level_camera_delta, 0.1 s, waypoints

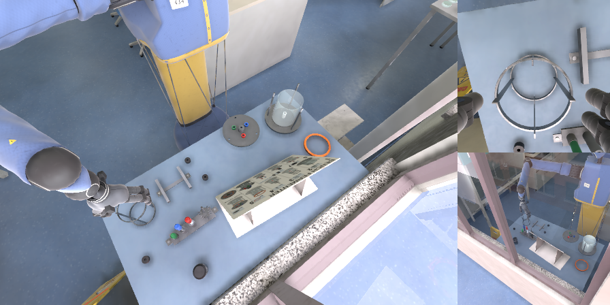R -364 769 149, 0 100 0, 92 0 39, 121, tips 0 -72 177, 15 71 178, -15 71 178. Base. Camera 922, 0 90 43, 100 0 0

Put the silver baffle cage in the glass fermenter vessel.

R500520500500503500501t500500500i500500500m500500500 B500500500
